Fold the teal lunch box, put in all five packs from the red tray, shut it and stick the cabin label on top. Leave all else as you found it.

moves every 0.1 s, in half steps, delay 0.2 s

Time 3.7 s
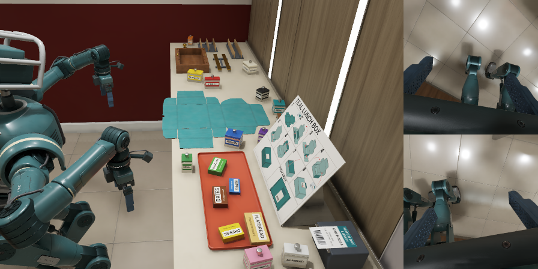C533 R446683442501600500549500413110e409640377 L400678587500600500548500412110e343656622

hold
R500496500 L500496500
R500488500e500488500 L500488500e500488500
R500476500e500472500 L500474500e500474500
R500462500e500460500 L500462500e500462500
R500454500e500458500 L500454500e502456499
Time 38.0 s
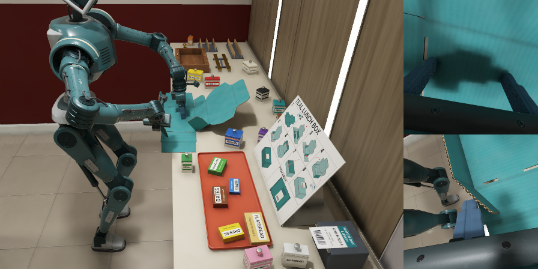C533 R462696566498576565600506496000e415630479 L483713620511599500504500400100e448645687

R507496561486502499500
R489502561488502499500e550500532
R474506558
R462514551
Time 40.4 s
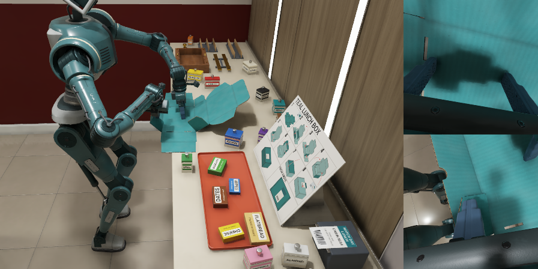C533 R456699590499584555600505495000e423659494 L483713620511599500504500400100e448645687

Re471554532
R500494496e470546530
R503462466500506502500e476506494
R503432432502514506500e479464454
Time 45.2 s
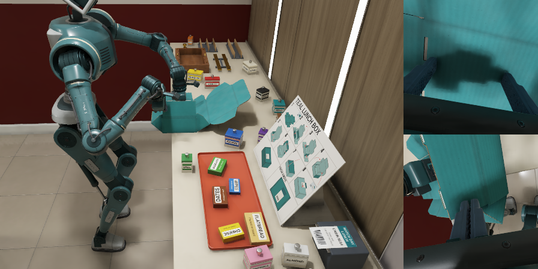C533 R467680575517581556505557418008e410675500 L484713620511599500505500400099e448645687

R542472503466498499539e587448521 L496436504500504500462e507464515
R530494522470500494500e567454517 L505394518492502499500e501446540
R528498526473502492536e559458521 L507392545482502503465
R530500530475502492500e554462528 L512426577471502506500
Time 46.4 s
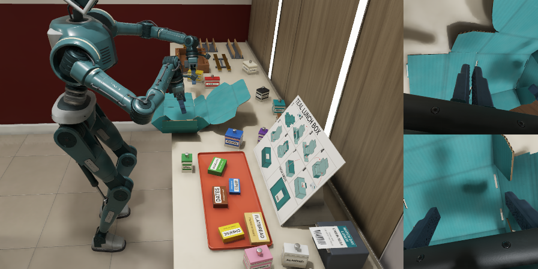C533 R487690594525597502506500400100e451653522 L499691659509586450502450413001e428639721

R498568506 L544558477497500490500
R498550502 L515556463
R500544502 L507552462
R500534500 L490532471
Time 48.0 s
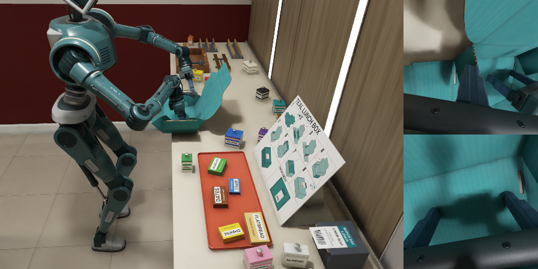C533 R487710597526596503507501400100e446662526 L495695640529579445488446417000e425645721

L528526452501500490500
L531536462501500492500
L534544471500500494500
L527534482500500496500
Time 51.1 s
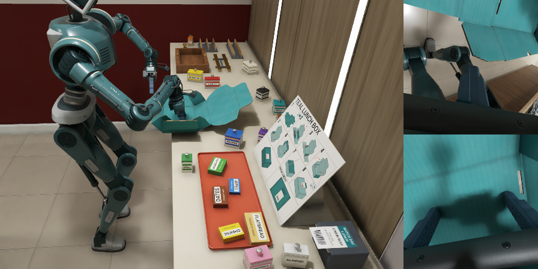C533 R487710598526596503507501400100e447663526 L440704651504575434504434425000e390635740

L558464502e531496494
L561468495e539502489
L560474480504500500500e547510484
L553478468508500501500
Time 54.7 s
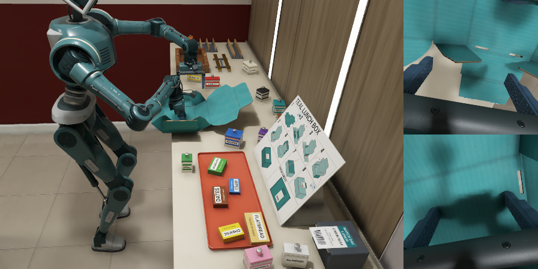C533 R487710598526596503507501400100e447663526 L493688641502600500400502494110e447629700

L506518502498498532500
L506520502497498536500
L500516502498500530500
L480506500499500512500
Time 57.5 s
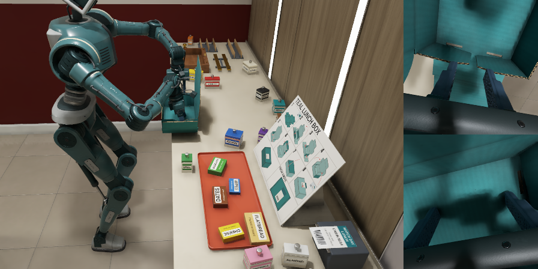C533 R487710598527596503507501400100e447663526 L477696640503600500400503493041e442633706

R498510498498500502491 L504526502502500504505
R500466498
R500412496498500502485e522464498
R504376494e529450494
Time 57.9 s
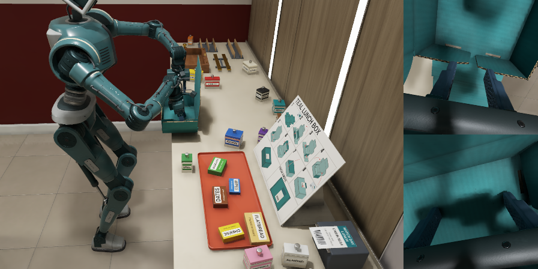C533 R487710597527596502507501400091e447663526 L477696639501600499400501493044e443634705

R503378484504498500487e521450484
R504404450512496495500
R502428416523492490486
R500448394529490488500
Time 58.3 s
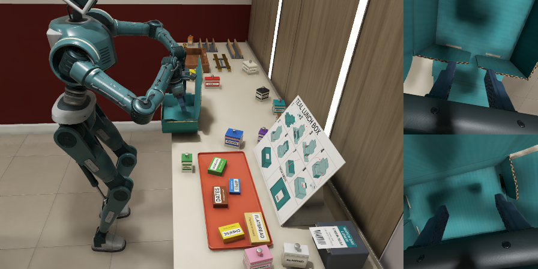C533 R487685595528596505508503400069e451654524 L477696639502600499400501493044e443633705

R501458388531490488490
R499476388531494488500
R495494385533500488497
R491518387537508489500
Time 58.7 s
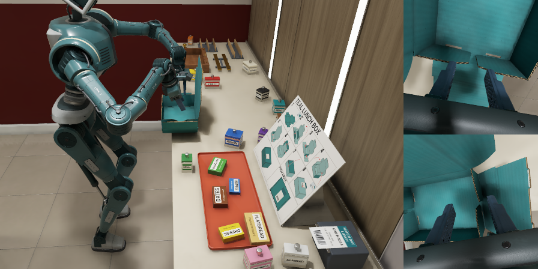C533 R486673572536589527516523404050e436648497 L477696639502600499400501493044e443633705

R488538393537516491500
R489550405535520493500
R496554415535520493500
R517566459525516492500
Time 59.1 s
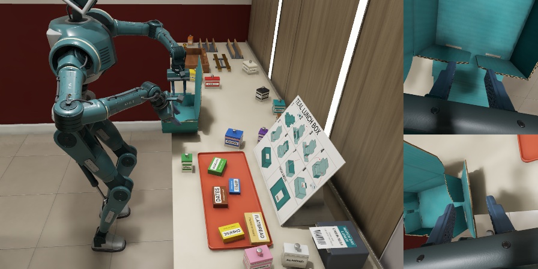C533 R483678548546576546512546412047e404632475 L477696639502600499400502493044e443633705

R541582517512510495500
R537566541
R520530524
hold
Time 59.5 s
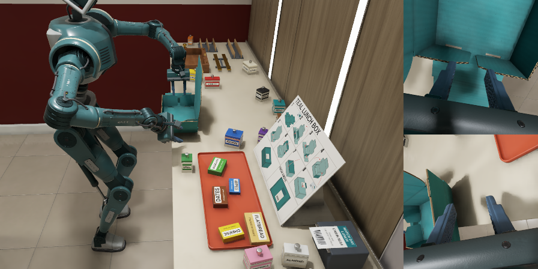C533 R487693543554566553506559420047e399628474 L477696639502600499400501493044e443633705

hold
hold
hold
R506502502
hold
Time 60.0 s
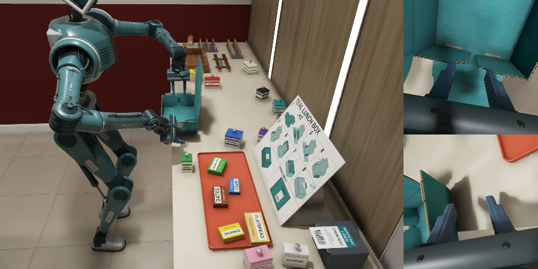C533 R488694544554566552506559419047e401634475 L477696639502600499400502493044e443633705

hold
hold
R515510515e514514505
R524514530e525536514
R519496542e521530512
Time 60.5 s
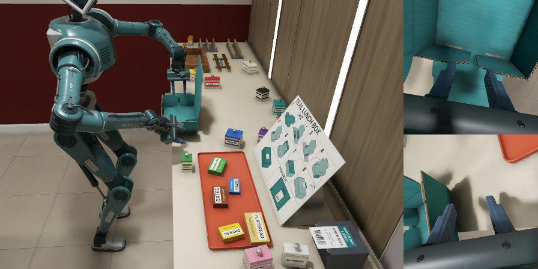C533 R489694545554566553506559420047e401634475 L477696639502600499400502493044e443633705

R505476544e515518509
R500466550
R500472554
R500478558
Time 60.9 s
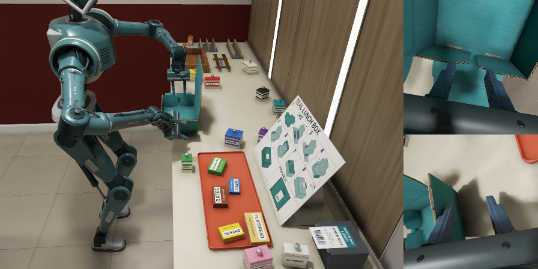C533 R491693553554566553506559420047e405640477 L477696639502600499400502493044e443633705

R499484560
R500492558
R500500554500500500500
R498504550498500500500
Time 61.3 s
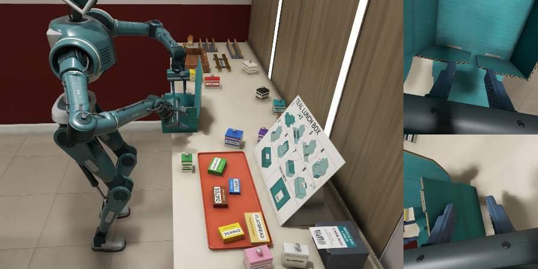C533 R490688565553566553506559420047e410646481 L477696639502600499400502493044e443633705

R498510546496500500500
R499524538482500499500
R500536528464498497495
R501538518450498496500
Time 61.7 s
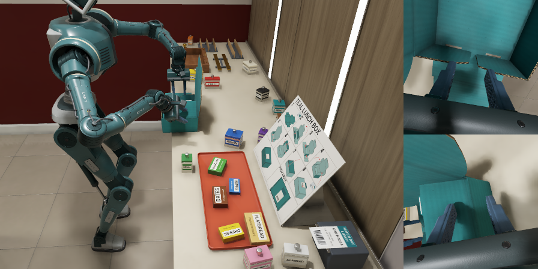C533 R490688575554567551506558418046e415654487 L477696639502600499400502493044e443633705

R502544506440498497493
R502546502442498498500e554524560
R502548498448500498493e544518556
R502552496464500499500e523518540
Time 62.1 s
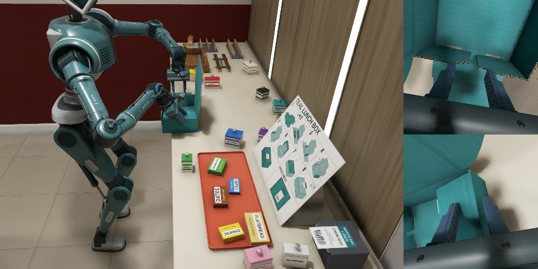C533 R490695579557578527507528404035e425662498 L477696639502600499400502493044e443633705

R500554496480500502505e504516520
R501540492
R503520490496500502467
R502510494
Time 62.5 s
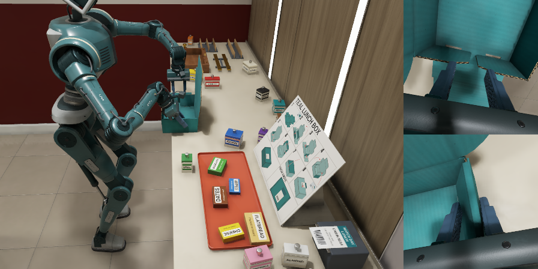C533 R489704580558581506507502400033e431666507 L477696639502600499400502493044e443633705

hold
hold
hold
R502510498
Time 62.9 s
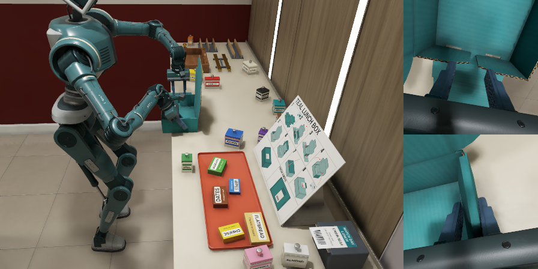C533 R489705579558581506507502400022e430666506 L477696639502600499400502493044e443633705

R502510498
R502508496
R502506496
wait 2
R502506500500500502509
R502508502
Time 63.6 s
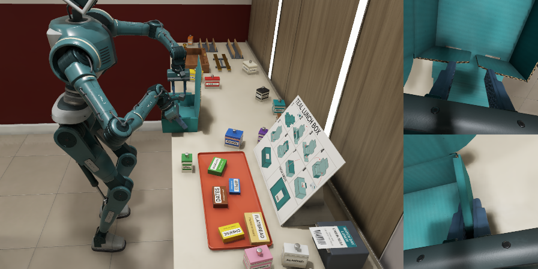C533 R490705578558581505507501400009e430666506 L477696639502600499400502493044e443633705

R502514502
R502520502
R502524502
R502526502
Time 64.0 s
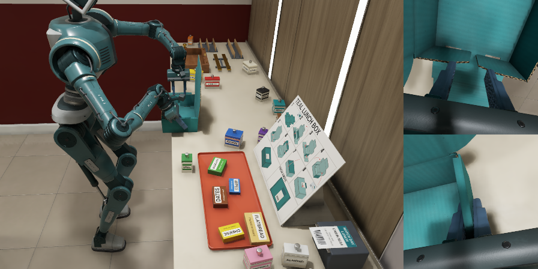C533 R490705578558581505507501400010e430666506 L477696639502600499400502493044e443633705

R500524502500500502509
R500520502500500502514
R500520502500500502506
R502520500
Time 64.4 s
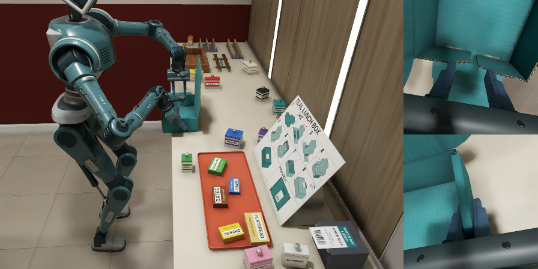C533 R490707578558581504507500400010e430667506 L477696639502600499400502493044e443633705

R502524500498500500497
R502530500
R502534500500500498497
R504538500
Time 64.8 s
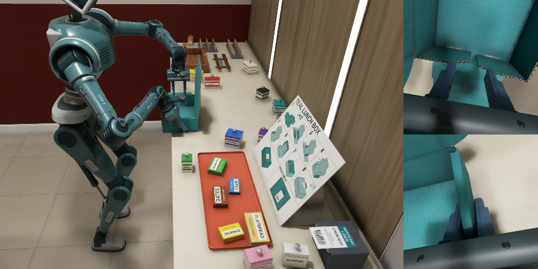C533 R489707578557582505507501400019e430667506 L477696639502600499400502493044e443633705

hold
hold
R504522498
R504508498
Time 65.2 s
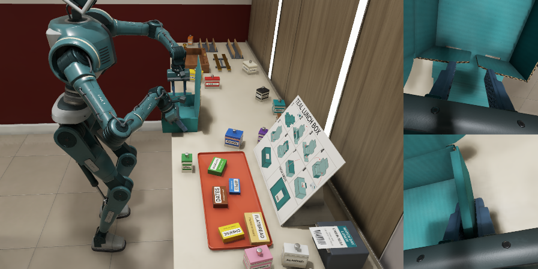C533 R489708578556583506508502400016e430667506 L477696639502600499400502493044e443633705

R506506500
hold
hold
R504510500
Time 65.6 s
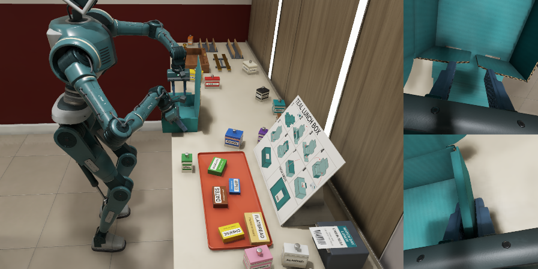C533 R489708578556583505508501400016e430667506 L477696639502600499400502493044e443634705

R502510500498500498484 L499518508502498504500
L495480516498490502500
L488442525492478495500
R502510500 L479438535483462487500
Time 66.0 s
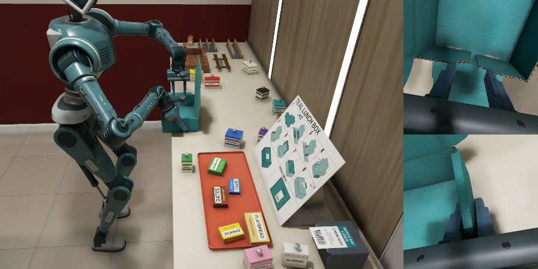C533 R489707578557582505508501400015e430667506 L477696639501600499400501493044e443633705

L471466544475450484496
L468488552471446484500
L470496554471444482495
L468502552471444486500
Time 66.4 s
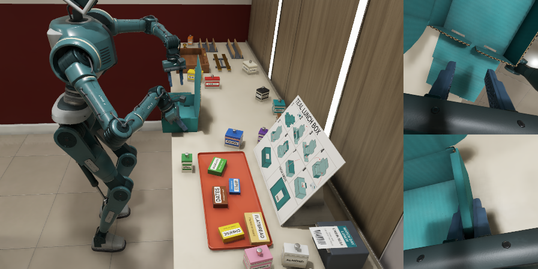C533 R490707578557582505508500400009e430667506 L473686647511599489406507467042e432631719

L464510551469444492492
L464522549466444499500
L462530545465444505490
L461540543465446511500
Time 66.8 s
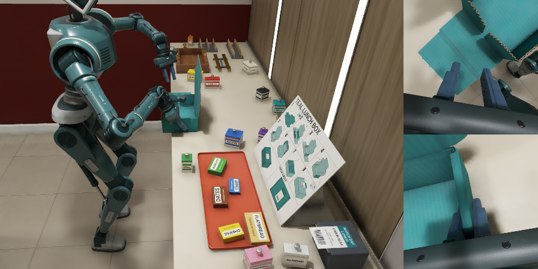C533 R490707578557582505508500400009e430667506 L465686658529593476429504429029e410632734

L461546541465448515489
L463548541463450515500
L465550539463450515490
L471562534461448509500
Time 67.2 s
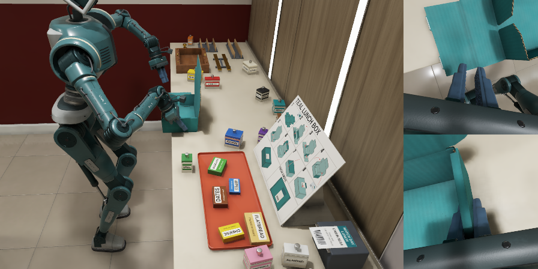C533 R490707578557582505508500400009e430667506 L457693667535587466464479409010e389629741

L480572529464450501500
L491560513474468494500
L500542500487484489500
L507532492493490489500
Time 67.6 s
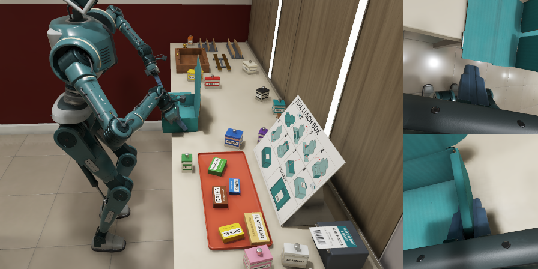C533 R490707578557582505508500400009e430667506 L450706675545579458501452412000e379625742

L509532493495490490500
L508534495495492488500
L508532495493492487500
L508532495493490489500
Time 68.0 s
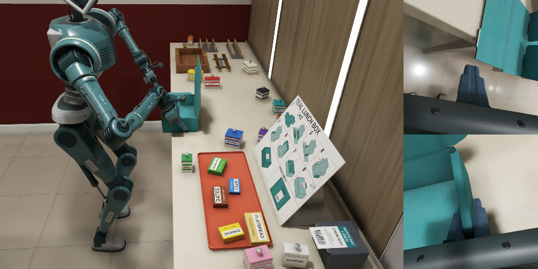C533 R490707578557582505508500400009e430667506 L451714675555571457505445416000e380630741

L506522496497492492500
L504510498498496496500
hold
hold
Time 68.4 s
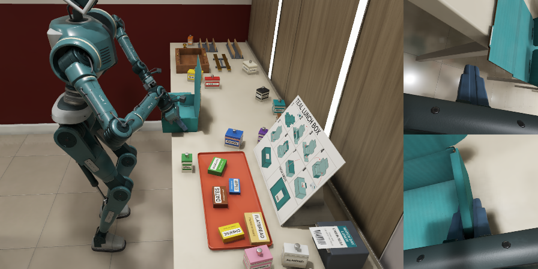C533 R490707578557582505508500400009e430667506 L452721673563565457506441419000e379638740

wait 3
L500500500
hold
hold
L504502498
L519506481
L535510465
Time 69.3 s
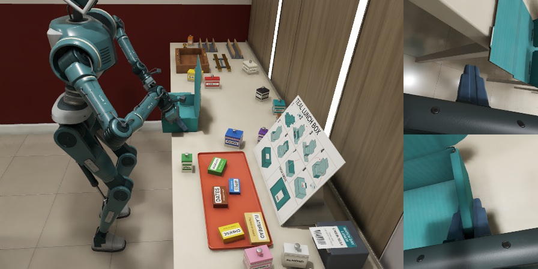C533 R490707578557582505508500400009e430667506 L452721673563565457506441419000e379638740

L537500465
L528484476500498500500
L515462489
L506444498500500500500
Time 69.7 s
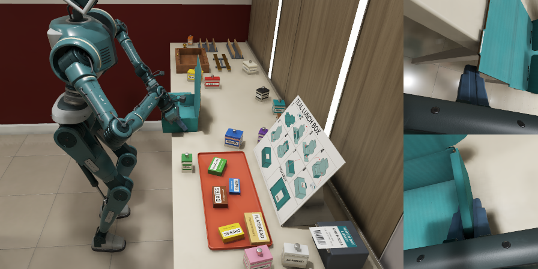C533 R490707578557582505508500400009e430667506 L458721668563564457506441419000e384643738

L504438500500502502500
L505438492500504506514
L505442486501508512509
L505446484501512516528
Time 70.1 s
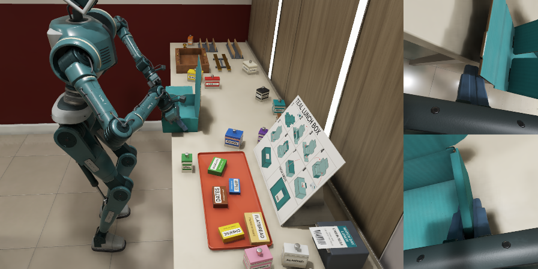C533 R490707578557582504507501400009e430667507 L460711666563565458506441419000e385637740

L506448476499514518500
L505450466496516522540
L517458463497514516540e538492497
L536470469500506506534
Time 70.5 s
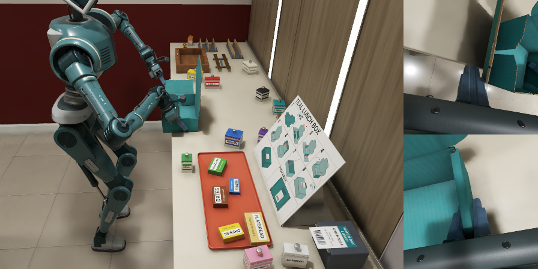C533 R490707578557582504506501400009e430667507 L460700664555570454507442419000e387630741

L552482474500498498500
L562486473501492492500
L564488471501490486500
L562490471501488484500
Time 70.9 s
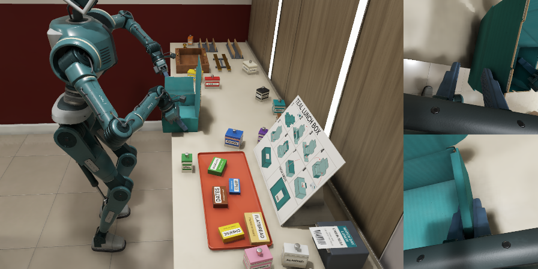C533 R490707578557582504507500400009e430667507 L467692656546573450506441419038e397631739

L555494468501488484500
L541496461501490486500
L525500456501494492500e540528475
L514504453e538524475
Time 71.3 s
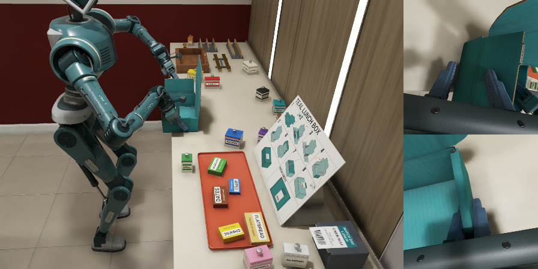C533 R490707578557582504507500400009e430667507 L480690650557568455506441419045e407637734

L507514458510498499500e542522469
L505526464524500502497
L502534474542500503500
L501540486558500504493
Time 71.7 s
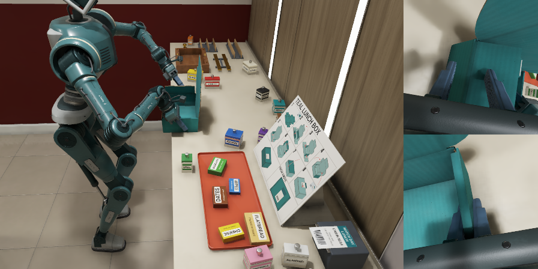C533 R490707578557582504506501400009e430667507 L484691641561568459507444418044e416643728

L500546494562500507500
L500548500560500507493e570506425
L498552502546500505500
L498558502526500504504
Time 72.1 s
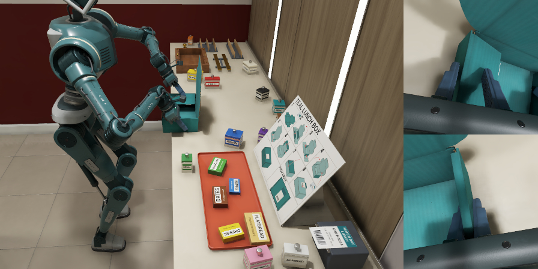C533 R490707578557582504506500400009e430667507 L484697637560579486507477403035e431646715

L498548506512500505500
L499526510504500502468
L499512508
L499506508502500502500
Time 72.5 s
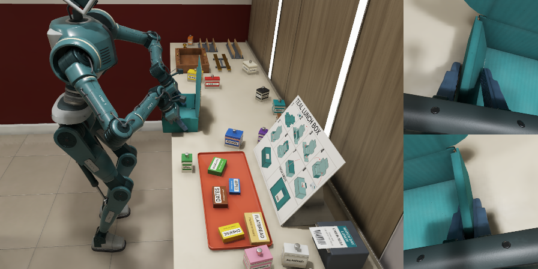C533 R490707578557582504507500400009e430667507 L484707637558581504508499400033e437649706

hold
hold
hold
L498508498
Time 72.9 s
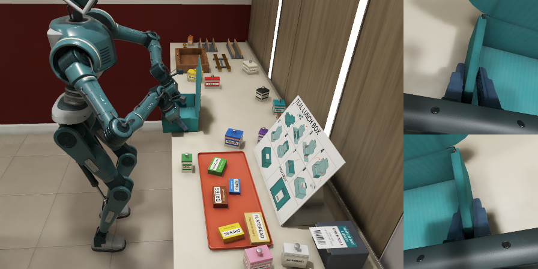C533 R490707578557582504507500400009e430667507 L484707638558581503508498400016e436649708

L498506498
L500504500
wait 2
L500504500500498502509
L500506500
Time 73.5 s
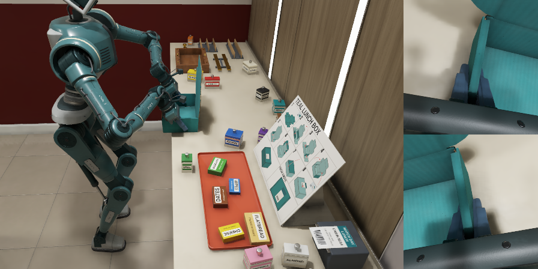C533 R490707578557582504507500400009e430667507 L484707639558581504507500400009e436648708

L500512500
L500518500
L500524500500500502509
L500526500
